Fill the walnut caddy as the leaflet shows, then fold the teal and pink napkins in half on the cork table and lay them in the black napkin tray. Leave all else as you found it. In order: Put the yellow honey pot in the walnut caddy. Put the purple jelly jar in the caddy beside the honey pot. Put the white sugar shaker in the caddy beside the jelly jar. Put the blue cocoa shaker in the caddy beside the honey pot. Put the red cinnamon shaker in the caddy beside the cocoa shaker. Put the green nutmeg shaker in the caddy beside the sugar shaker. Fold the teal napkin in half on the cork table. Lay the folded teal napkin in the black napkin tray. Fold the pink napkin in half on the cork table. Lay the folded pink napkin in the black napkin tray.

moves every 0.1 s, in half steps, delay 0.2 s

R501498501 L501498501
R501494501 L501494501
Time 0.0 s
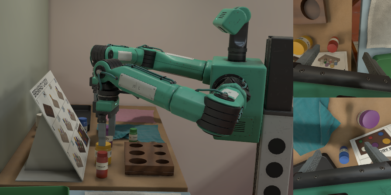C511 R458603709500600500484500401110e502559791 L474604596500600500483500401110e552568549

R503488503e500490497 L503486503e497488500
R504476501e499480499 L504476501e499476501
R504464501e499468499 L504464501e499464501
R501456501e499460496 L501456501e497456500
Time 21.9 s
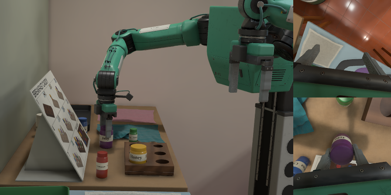C511 R465624684500600500542500409052e477540772 L563551524501600500542500409110e654516529

R514426486500498500500
R530432462500494500500
R547446437500490500500
R560462421500486500500
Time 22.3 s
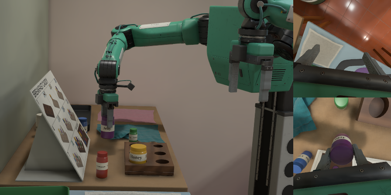C511 R468611680500600500544500410052e476534770 L563551525501600500542500409110e654516529

R562472420500486500500e478496418
R564482420500486500500e481498412
R566488419499484499500e485504408
R566494419499486499500e491512405
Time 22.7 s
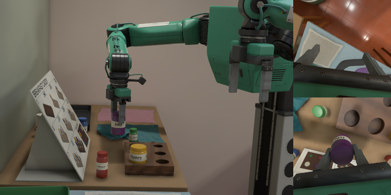C511 R481605663500600500553500415052e471533754 L563551524501600500542500409110e654516529

R562500423500488500500e495512407
R552516435500490500500e501518418
R537532452e505526439
R521538476497498500500e506526466
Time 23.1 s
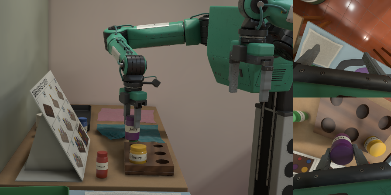C511 R494607646500600501560501420052e470536735 L563552524501600500542500409110e654516529

R509532494e504520487
R501518504e503512497
Re501504496
hold
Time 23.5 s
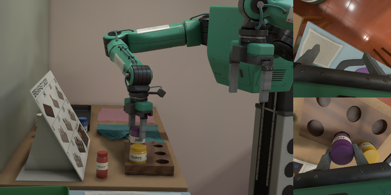C511 R497614643500600500561500421052e471540731 L563551524501600500542500409110e654516529

hold
R501504501
R501514501
R501522504
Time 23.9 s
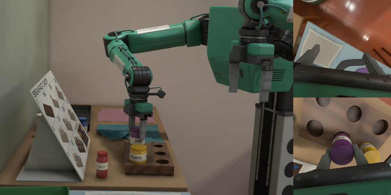C511 R496614642500600500561500421052e471540731 L563551524501600500542500409110e654516529

R500524503
R501522501
R503518503
R501508504
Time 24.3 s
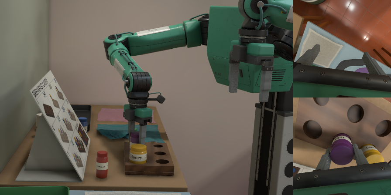C511 R496620642500600500561500421052e472544730 L563551524501600500542500409110e654516529

hold
R500498503
hold
R501500501500500500513
hold
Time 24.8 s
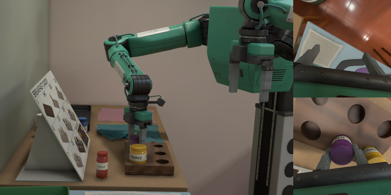C511 R496621642500600500561500421052e472544730 L563551524501600500542500409110e654516529

hold
hold
R501496504
R500482503
R500464503
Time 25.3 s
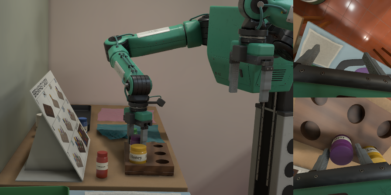C511 R497622642500600500561500421065e472545730 L563551524501600500542500409110e654516529

R499442501496498504500e493466504
R493428507493498510503e491458514
R477430528491498511500e491456542
R461442552491496511500
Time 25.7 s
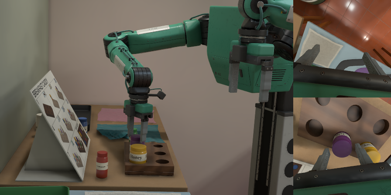C511 R496611643497600497562500421066e471538732 L563551524501600500542500409110e654516529

R447456572491494511500
R440466581491494511500
R435474586490494510500
R435480586490492510500e523478612
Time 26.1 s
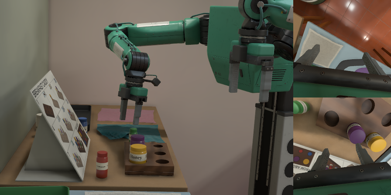C511 R487601654489599491564500423068e470532745 L563551524501600500542500409110e654516529

R435486586491490511500e530482608
R434488587491490511500e537484606
R434492587491490508500
R431494587491490508500
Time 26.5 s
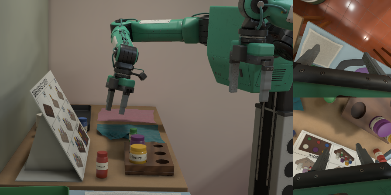C511 R471597674482597482570500428068e477527775 L563551524500600500542500409110e655515529

R430496583490490510500
R427498580489490511500
R424500577490488510500
R421502574490488510500e540490553
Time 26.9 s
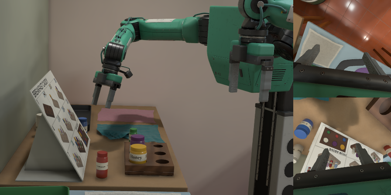C511 R458597689478594475574499433068e485527791 L563551524501600500542500409110e654516529

R419506568490490507500
R414510564491490506500
R413514560496490504500
R412516556500492503500
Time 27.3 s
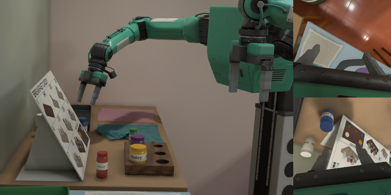C511 R440598704475591466580499440068e494525803 L563551524501600500542500409110e654516529

R406518547500492500500
R405520537500492500500
R404522527500494503500
R409524522500496503500e462516450
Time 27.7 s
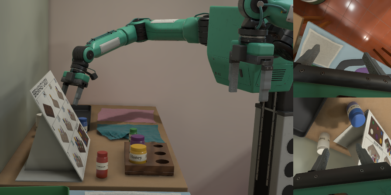C511 R420602715477590463583499445068e494527803 L563551525501600500542500409110e654516529

R431518512
R456510507501498501500
R480504503
hold
